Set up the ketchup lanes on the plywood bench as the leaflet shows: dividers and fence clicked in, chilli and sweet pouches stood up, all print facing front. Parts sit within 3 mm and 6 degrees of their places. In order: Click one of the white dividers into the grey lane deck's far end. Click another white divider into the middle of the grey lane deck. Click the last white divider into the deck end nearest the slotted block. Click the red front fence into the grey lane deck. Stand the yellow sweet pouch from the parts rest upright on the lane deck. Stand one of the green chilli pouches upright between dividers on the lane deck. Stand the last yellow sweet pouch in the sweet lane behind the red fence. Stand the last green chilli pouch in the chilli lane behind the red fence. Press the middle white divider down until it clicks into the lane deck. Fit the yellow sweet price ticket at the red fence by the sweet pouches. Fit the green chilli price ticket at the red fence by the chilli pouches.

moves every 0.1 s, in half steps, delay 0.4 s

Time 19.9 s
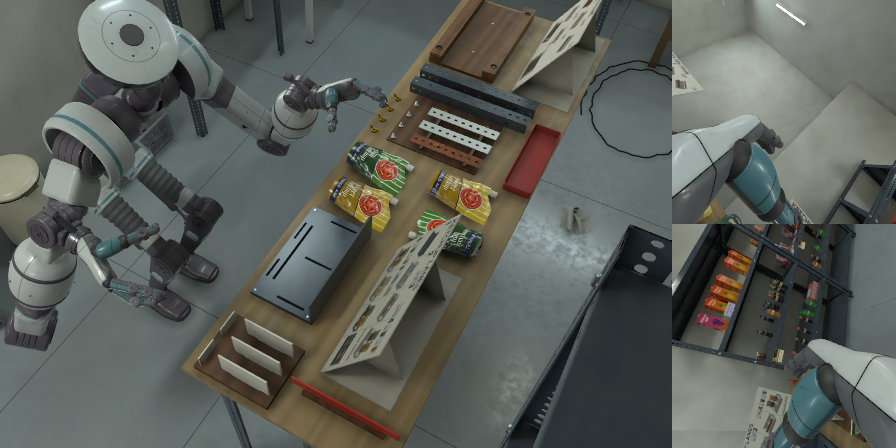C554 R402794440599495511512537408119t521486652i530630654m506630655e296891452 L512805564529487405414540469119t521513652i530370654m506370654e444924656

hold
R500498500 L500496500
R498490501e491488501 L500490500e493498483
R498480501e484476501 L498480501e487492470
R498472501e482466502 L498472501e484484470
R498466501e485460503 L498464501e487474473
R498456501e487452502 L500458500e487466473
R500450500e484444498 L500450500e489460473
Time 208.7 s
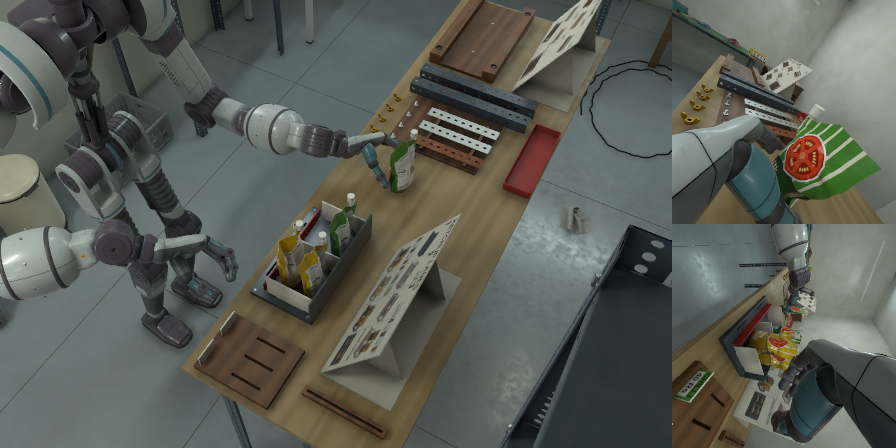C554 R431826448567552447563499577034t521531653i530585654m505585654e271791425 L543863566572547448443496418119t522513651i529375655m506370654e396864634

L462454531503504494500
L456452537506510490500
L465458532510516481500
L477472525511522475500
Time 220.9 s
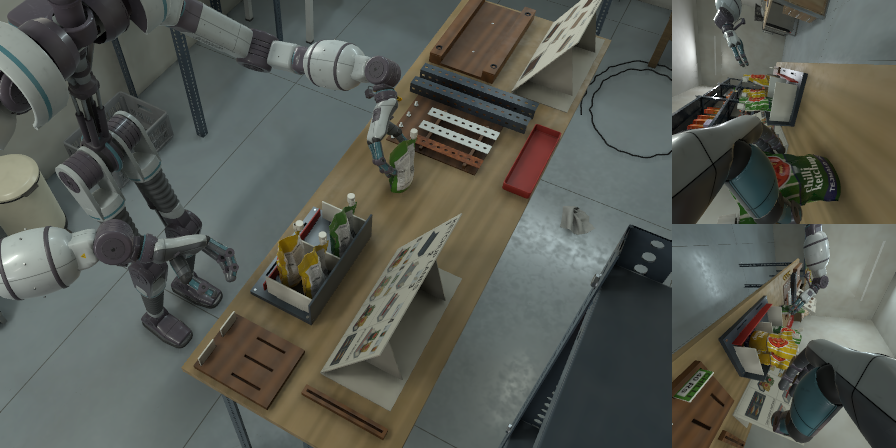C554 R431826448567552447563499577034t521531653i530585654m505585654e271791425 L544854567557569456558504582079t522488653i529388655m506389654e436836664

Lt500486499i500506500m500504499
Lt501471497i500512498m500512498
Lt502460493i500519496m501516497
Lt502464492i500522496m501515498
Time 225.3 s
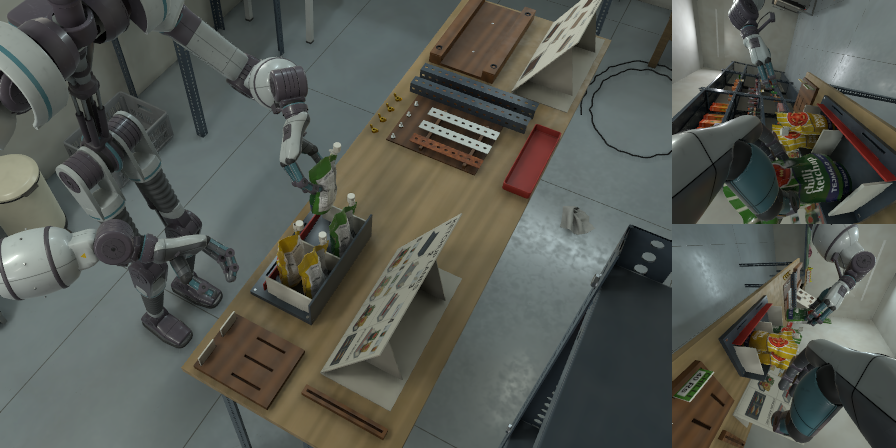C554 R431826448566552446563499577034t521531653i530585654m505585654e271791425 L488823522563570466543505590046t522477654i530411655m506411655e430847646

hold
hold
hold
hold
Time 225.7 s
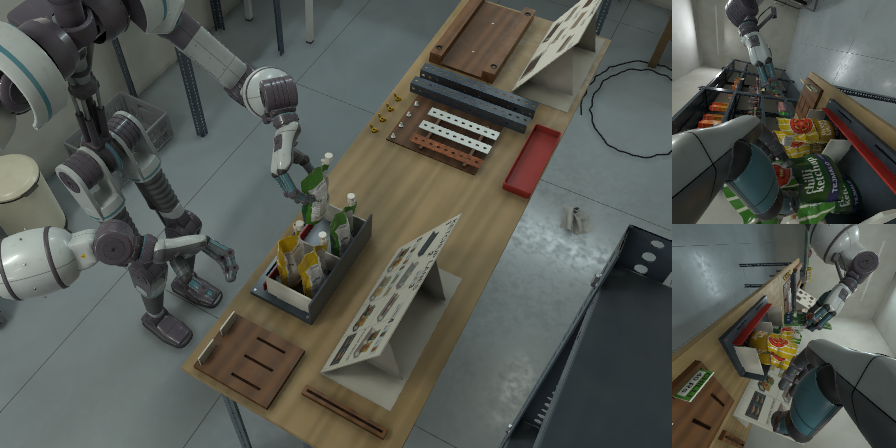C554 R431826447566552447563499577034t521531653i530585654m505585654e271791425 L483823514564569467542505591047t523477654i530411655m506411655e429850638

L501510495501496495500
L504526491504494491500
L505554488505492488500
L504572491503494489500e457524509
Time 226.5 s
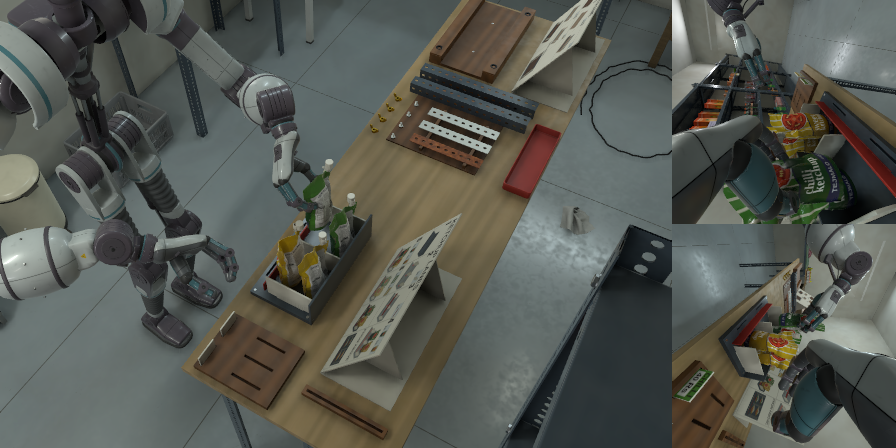C554 R431826448566552447563499577034t521531653i530585654m505585654e271791425 L485831512569566471538501592047t523477654i530411655m506411655e426851638

L499530503
L498516501
L498510501
hold
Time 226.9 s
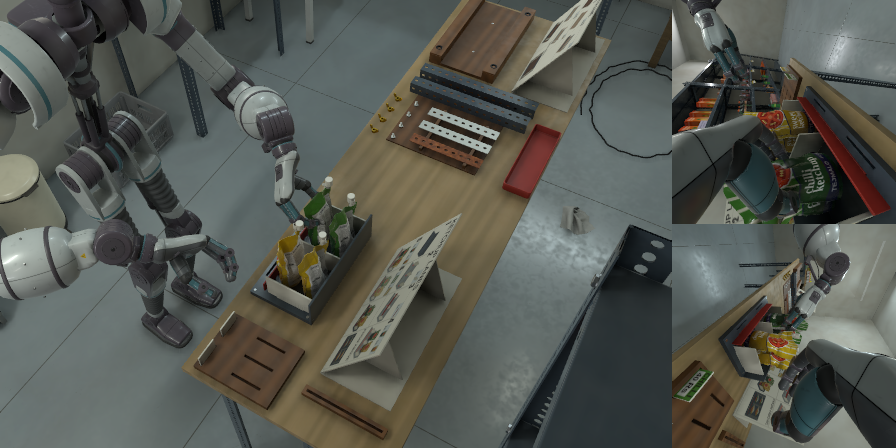C554 R431826448566552447563499577034t521531653i530585654m505585654e271791425 L485846512571565472537499593047t523477654i530411655m506411656e417855642

hold
L500498500
hold
hold
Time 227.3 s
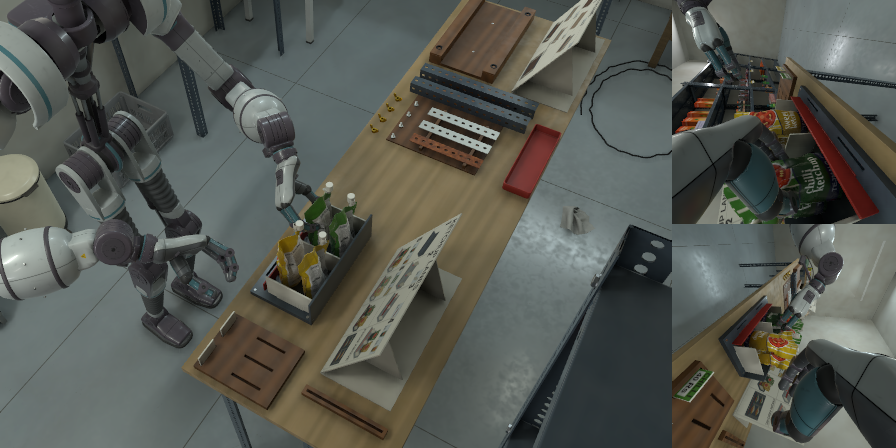C554 R431826448567552447563499577034t521531653i530585654m505585654e271791425 L485850512571564472537499593047t523477654i530411655m506411656e415856643

hold
L497496499
L496494498
hold
L498496497
L497500499
L497504499
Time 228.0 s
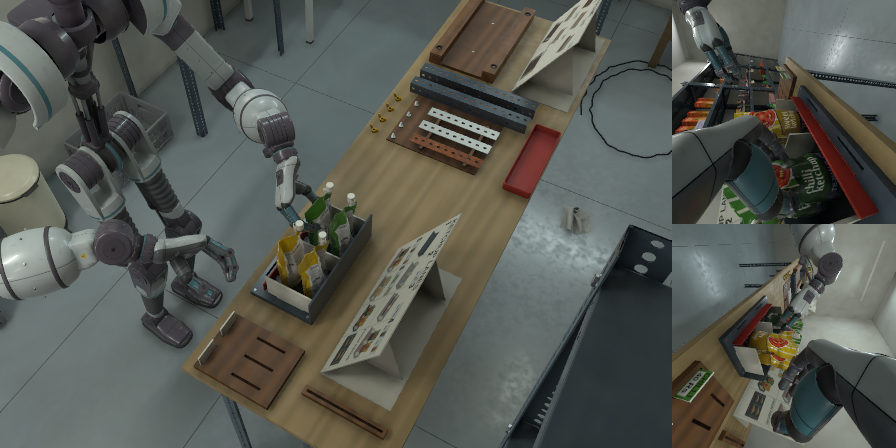C554 R431826448567552447563499577034t521531653i530585654m505585654e271791425 L485850512571564472537499593047t523477654i530411655m506411656e415856643

L498506501
hold
L500502500t499493499
hold
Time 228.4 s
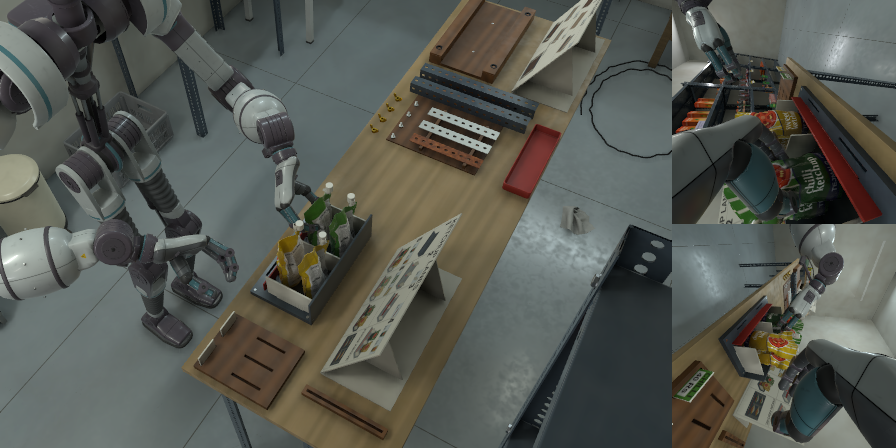C554 R431826448567552447563499577034t521531653i530585654m505585654e271791425 L485850511571564472537499593046t523477654i530411655m506411656e415856642

hold
hold
Lt499496500i499500501m500500499
L501496502t499510502i499486502m500486501
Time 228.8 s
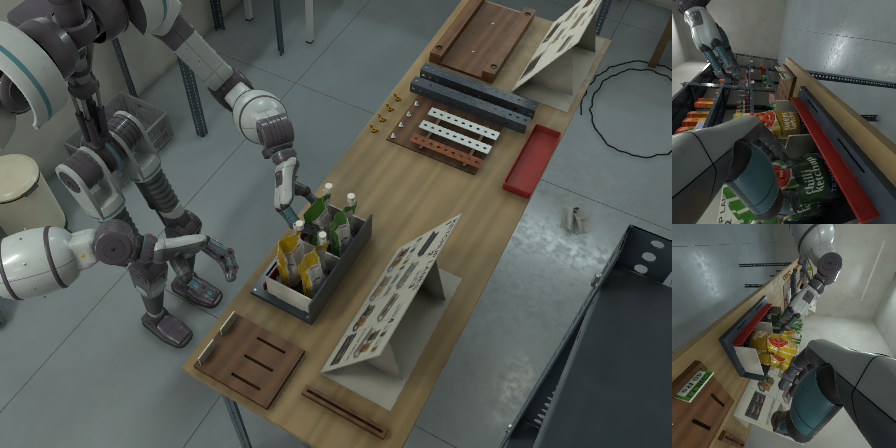C554 R431826448567552447563499577034t521531653i530585654m505585654e271791425 L485851511571564472537499593046t522477654i530411655m506411655e415856643

Lt499525501i500473501m500475501
L502498503t500527499i500470499m500474500
Lt500522497i500477498m500476498
L502498503t500509498i500490498m500487498
L501494502
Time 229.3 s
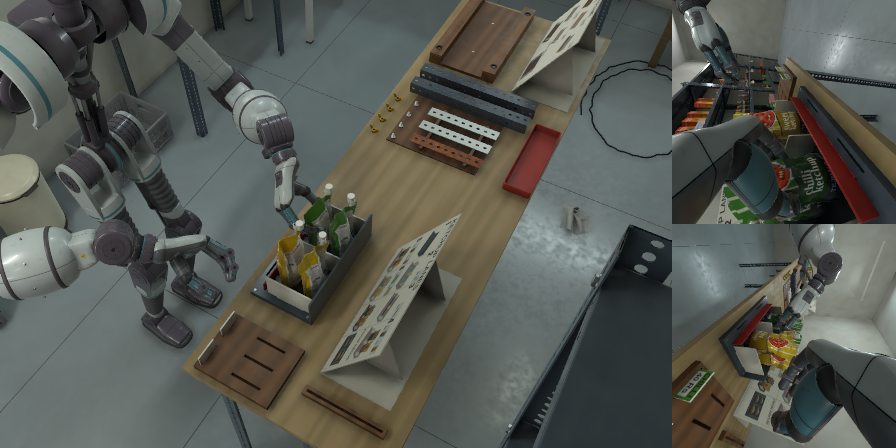C554 R431826448567552447563499577034t521531653i530585654m505585654e271791425 L485851511571564472537499593062t521484655i530402657m506402656e415856643

L502492503m500498499
L501492502
L504490502
L501488502
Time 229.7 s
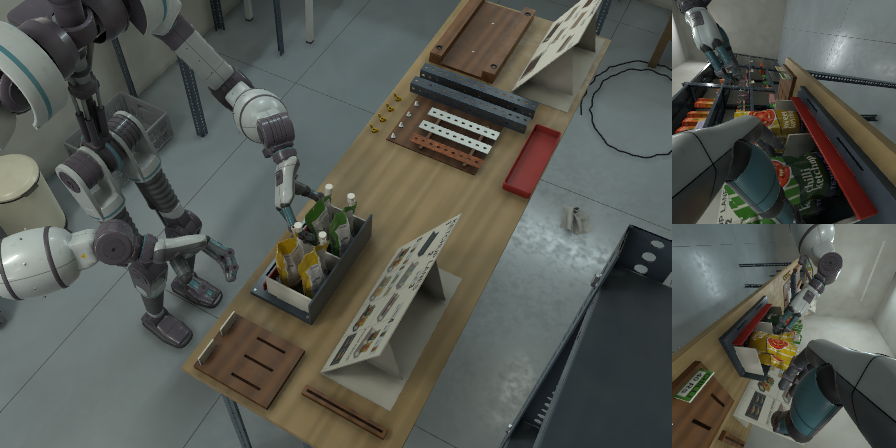C554 R431826448567552447563499577034t521531653i530585654m505585654e271791425 L485850512571564472537499593113t521509653i530376655m506376655e415856643

L501488502
L501490502m501500500
L501492502m500501500
L500494500m500501500
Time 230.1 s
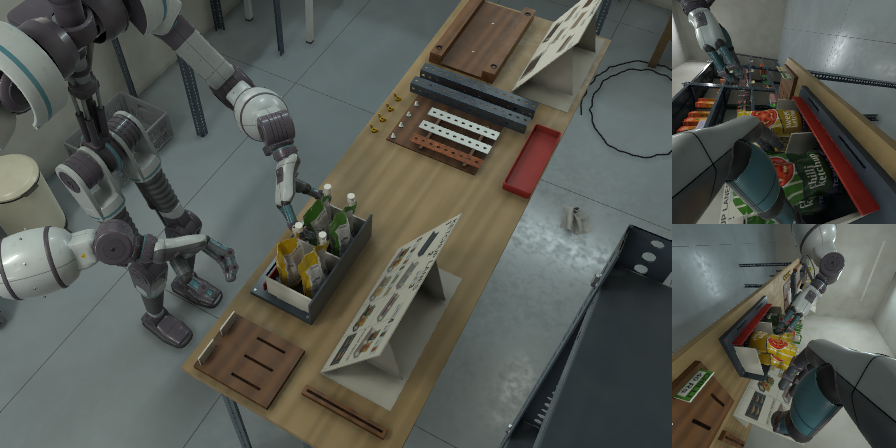C554 R431826448567552447563499577034t521531653i530585654m505585654e271791425 L486849512571564472537499593113t521509653i530376654m506375654e416855644

L500496500
hold
L500498500
hold
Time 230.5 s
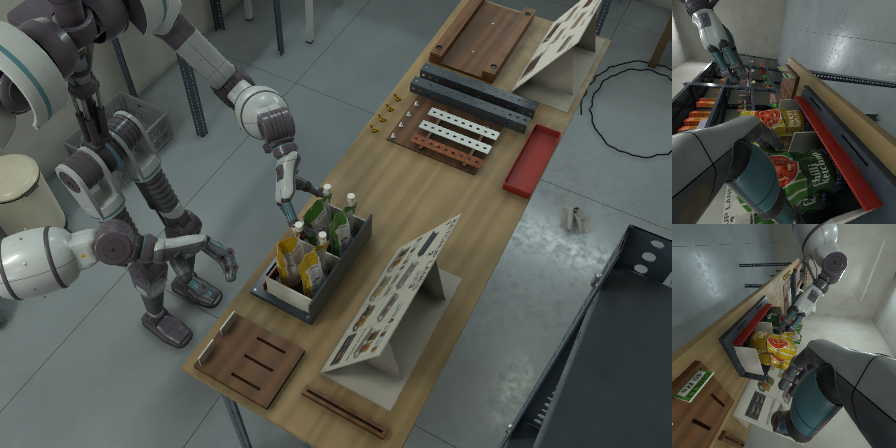C554 R431826448567552447563499577034t521531653i530585654m505585654e271791425 L486847513571564472537499593113t521509653i530376654m506375654e417855644

hold
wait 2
L492492502
L483484507
L474476510
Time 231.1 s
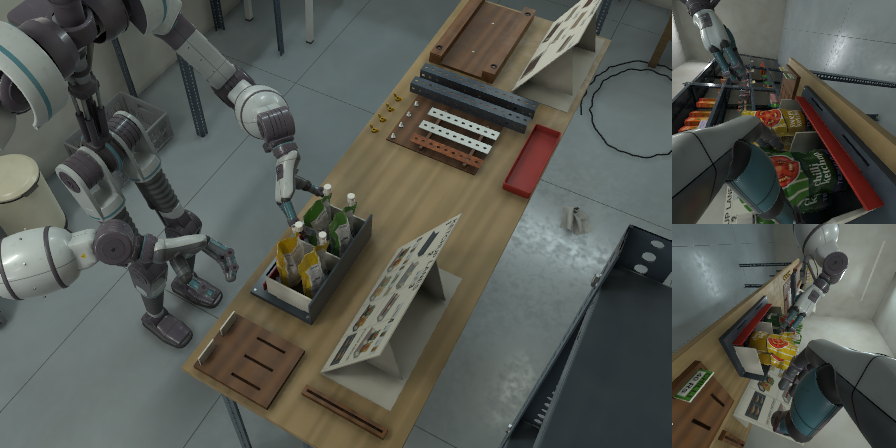C554 R431826448567552447563499577034t521531653i530585654m505585654e271791425 L486846513571564472537499593113t521509653i530376654m506376654e417855643

L470474512
L470474512e490506499
L472476511e490506499
L481484506
L490488503
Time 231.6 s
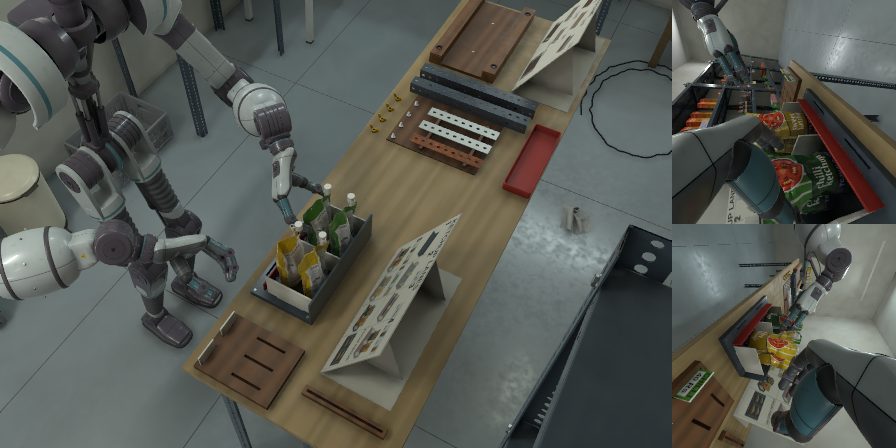C554 R431826448567552447563499577034t521531653i530585654m505585654e271791425 L483843514571564472537499593113t521509653i530376654m506376654e417855644

hold
hold
hold
hold
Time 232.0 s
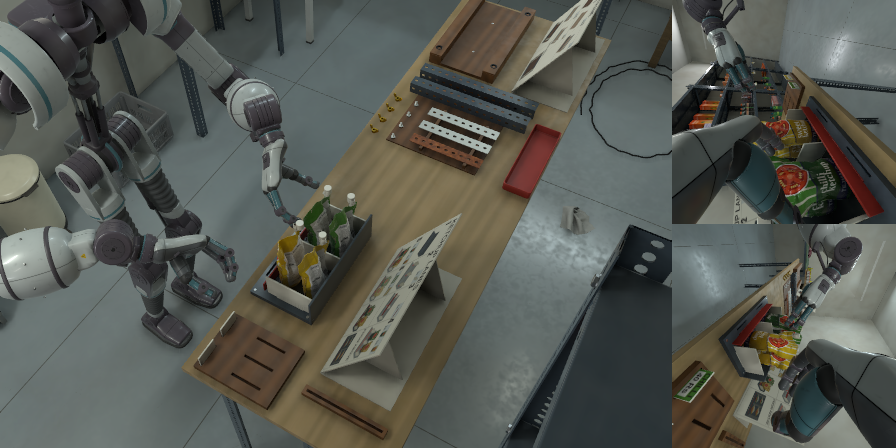C554 R431826448567552447563499577034t521531653i530585654m505585654e271791425 L477839516571564472537499593113t521509653i530376654m506376654e415856645

hold
hold
hold
hold
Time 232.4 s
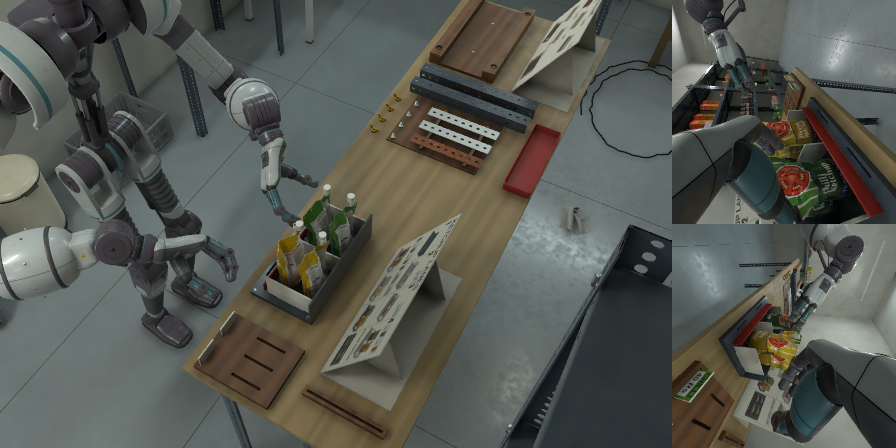C554 R431826448567552447563499577034t521531653i530585654m505585654e271791425 L477838516571564472537499593113t521509653i530376654m506376654e415856645

hold
hold
hold
hold
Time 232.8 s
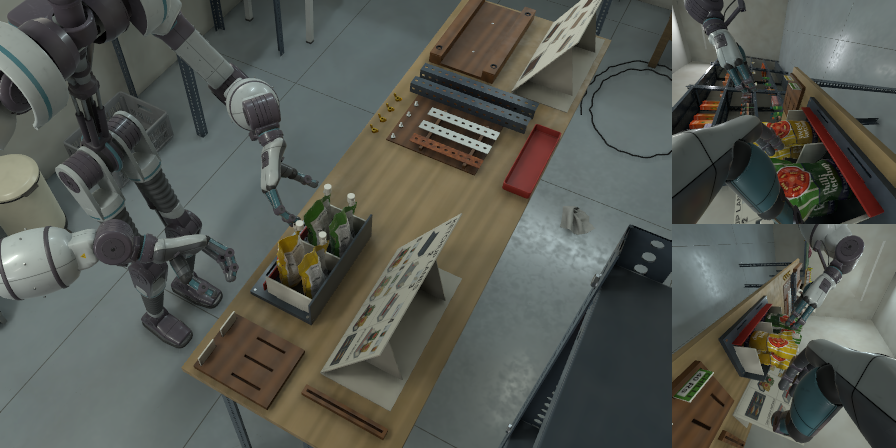C554 R431826448567552447563499577034t521531653i530585654m505585654e271791425 L477838516571564472537499593113t521509653i530376654m506376654e415856645

hold
hold
L510514494
L522530490
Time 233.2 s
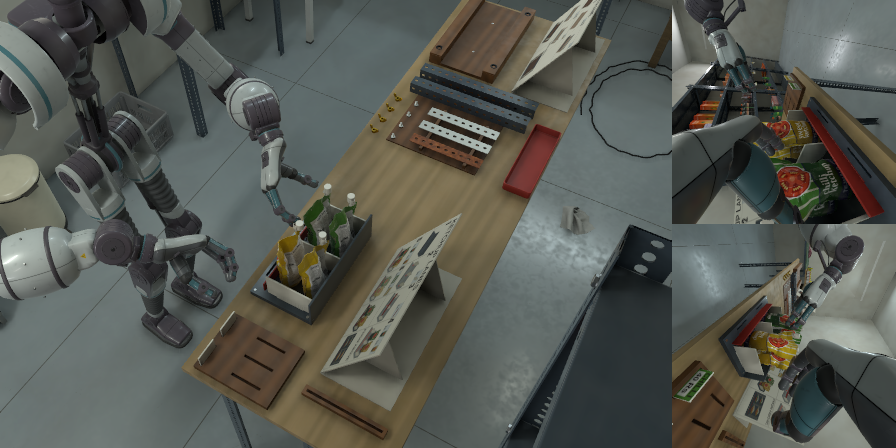C554 R431826448567552447563499577034t521531653i530585654m505585654e271791425 L477838516571564472537499593113t521509653i530376654m506376654e415856645

L530540485
L533538486
L530530488
L523522492
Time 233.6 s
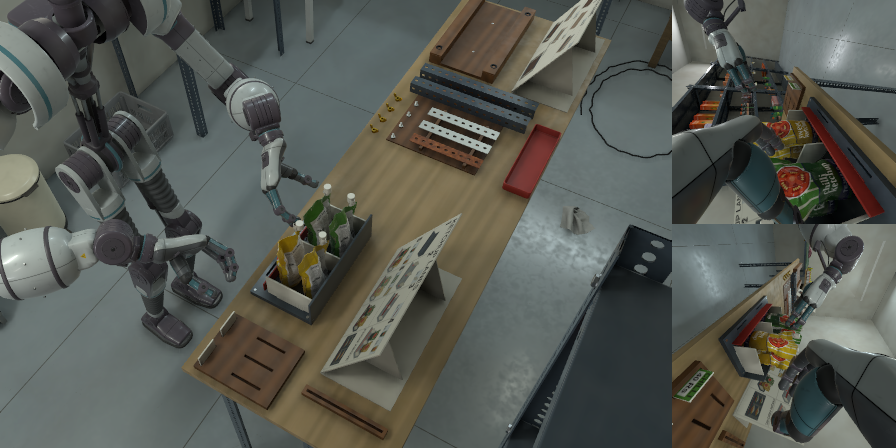C554 R431826448567552447563499577034t521531653i530585654m505585654e271791425 L477839516571564472537499593113t521509653i530376654m506376654e415856645

L513512495
hold
hold
hold
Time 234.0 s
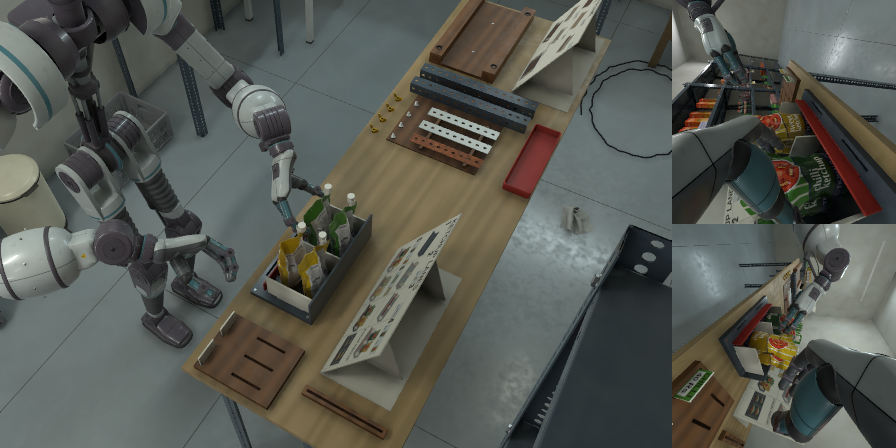C554 R431826448566552447563499577034t521531653i530585654m505585654e271791425 L484846513571564472537499593113t521509653i530376654m506376654e416855644

L500502500t500498500i500504500m500504500
L500504500t500494500i500508500m500508500
L500506500t500491500i500510500m500510500
Lt500490499i500510500m500511500
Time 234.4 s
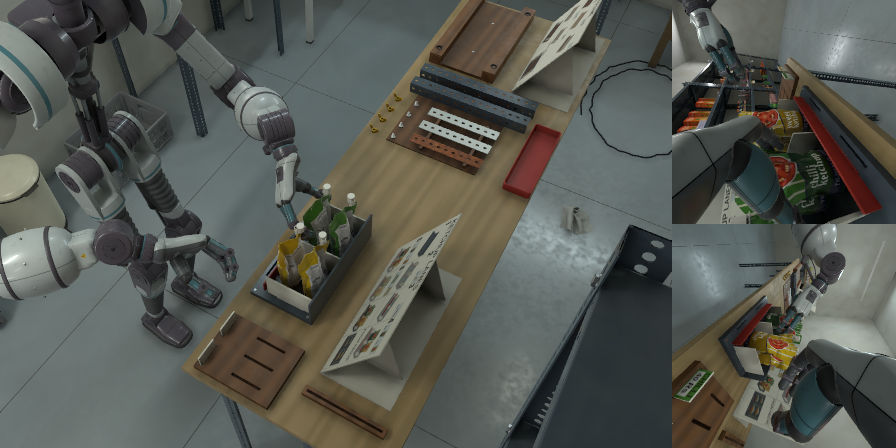C554 R431826448567552447563499577034t521531653i530585654m505585654e271791425 L485848512571564472537499593113t521509653i530376654m506376654e417855644

L499504498t500490499i500510500m500511500
L499504498t500490500i500511500m500511500
Lt500490500i500511500m500511500
L500504500t500489500i500511500m500511500
